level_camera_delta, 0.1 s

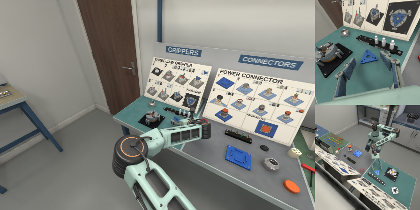R 146 565 602, -22 54 81, 96 -1 27, 86. Base. Camera 606, 0 59 81, 100 0 0

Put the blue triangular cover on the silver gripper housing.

R498517508500500500500
